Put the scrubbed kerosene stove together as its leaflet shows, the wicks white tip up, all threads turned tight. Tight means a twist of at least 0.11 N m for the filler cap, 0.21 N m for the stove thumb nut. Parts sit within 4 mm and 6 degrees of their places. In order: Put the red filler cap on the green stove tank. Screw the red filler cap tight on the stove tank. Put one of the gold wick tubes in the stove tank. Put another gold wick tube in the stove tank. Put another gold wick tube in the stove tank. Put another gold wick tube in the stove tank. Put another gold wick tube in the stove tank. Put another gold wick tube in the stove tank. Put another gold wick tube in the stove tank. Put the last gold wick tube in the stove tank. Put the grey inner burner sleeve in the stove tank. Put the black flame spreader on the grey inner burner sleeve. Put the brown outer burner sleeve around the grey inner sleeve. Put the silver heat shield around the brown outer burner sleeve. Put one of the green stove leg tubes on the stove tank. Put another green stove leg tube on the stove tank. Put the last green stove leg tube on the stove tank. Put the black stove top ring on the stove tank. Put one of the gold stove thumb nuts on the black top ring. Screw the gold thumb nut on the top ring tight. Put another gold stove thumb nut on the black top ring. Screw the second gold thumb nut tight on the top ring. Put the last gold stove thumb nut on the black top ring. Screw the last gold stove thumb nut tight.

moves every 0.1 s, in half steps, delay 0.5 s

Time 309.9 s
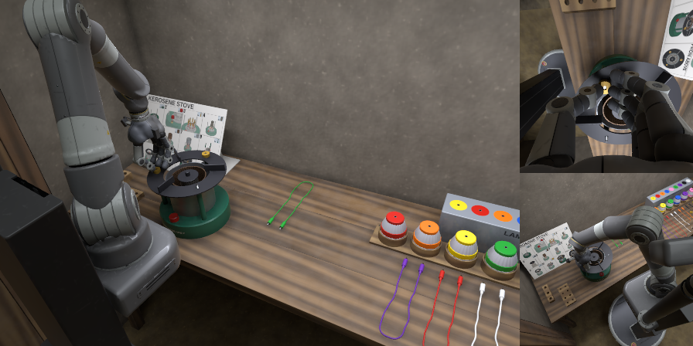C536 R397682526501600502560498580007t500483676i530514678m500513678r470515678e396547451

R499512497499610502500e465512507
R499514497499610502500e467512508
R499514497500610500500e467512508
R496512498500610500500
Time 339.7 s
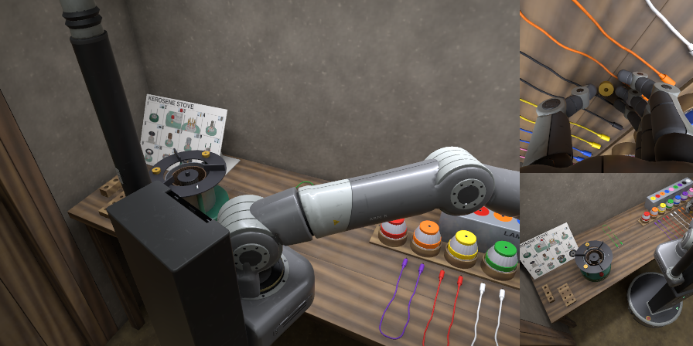C536 R663734384500600500498500600030t500472676i530526678m500525678r470525678e578615391

Rm500495499
Ri500497500m500493499r500497500
Ri500498500m500493498r500498500
Rm500492498
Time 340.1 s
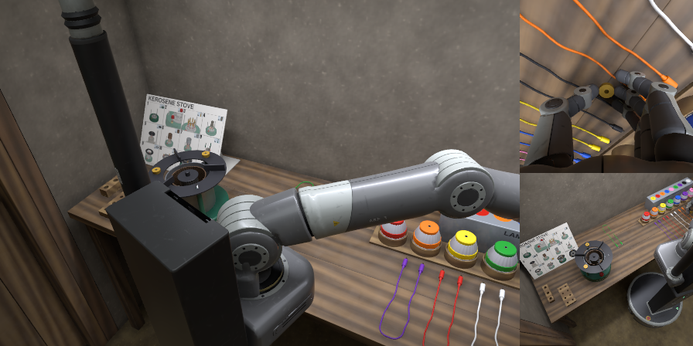C536 R663734384500600500498500600026t500475676i530523678m500524678r470522678e578616391

Ri500499500r500498500
R500498500t500506498i500499500
R497480501
R493458505500498500500e488460514
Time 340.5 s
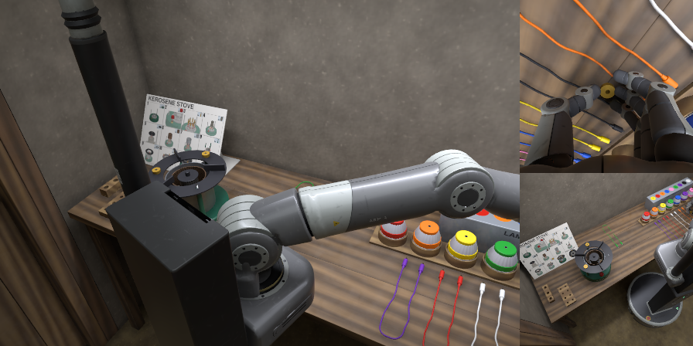C536 R663734384500600500498500600023t500478675i530519677m500524678r470518677e578616391

R474436516500490500500
R452428529500480500500t500505499m500491498
R435430536500472500500r500501500
R423438542499464502500
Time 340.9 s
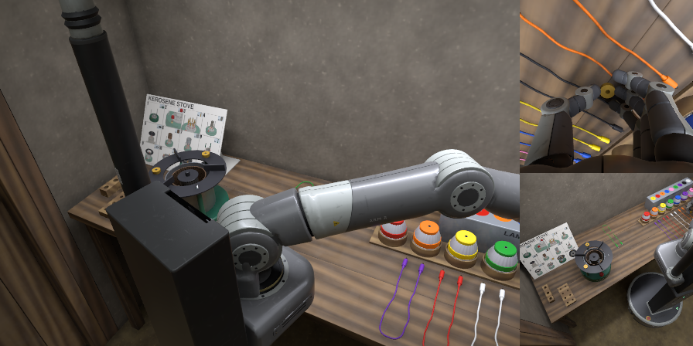C536 R663734384500600500498500600023t500478675i530518677m500524678r470516677e578616391

R417448548499458502500
R415454549499456502500t500504499m500493498
R412456550499454502500i500501500
R412460550499456502500t500503499
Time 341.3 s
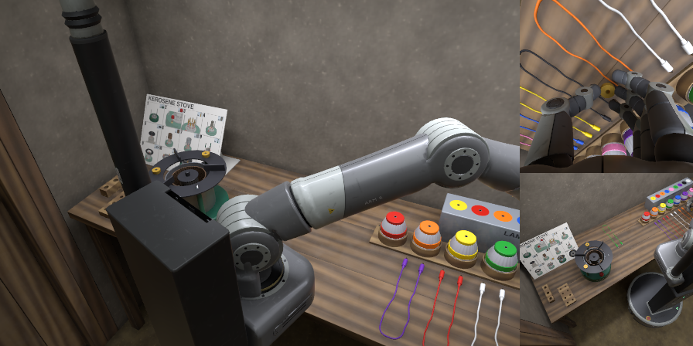C536 R658722388501600500490500599023t500478675i530518677m500524678r470516677e573601394

R412464550501458503500i500501501
R413466552501460503500r500501501
R411466551499462502500
R411468551499464502500
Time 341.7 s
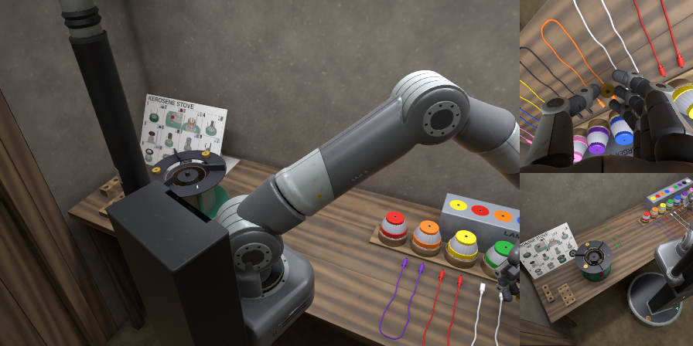C536 R638709399501600500457501590023t500478675i530518677m500524679r470517677e562580397

R411470551499466502500t500502500m500494498
R411472551499466502500
R411474551501466503500i500501500
R409474552501468503500r500501500e439466510
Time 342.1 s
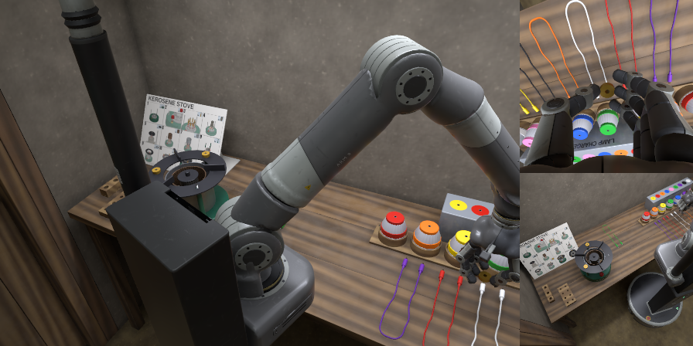C536 R621702408501600500434500575023t500477675i530519677m500524679r470517677e549565398

R409476551499468502500t500502499m500495499
R410476553499468502500
R411476551501470503500
R409478551501470503500t500503499
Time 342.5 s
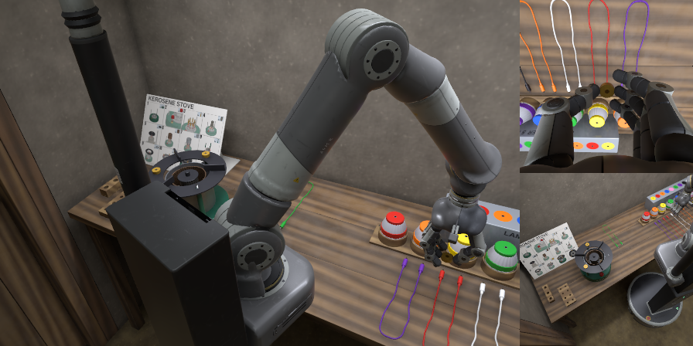C536 R599694421501600500414501551024t500476676i530519678m500524678r470518678e535554399

R409480551499470502500t500504499
R409480552499470502500r500499500
R409480552501472503500
R408480550502472501500m500494498
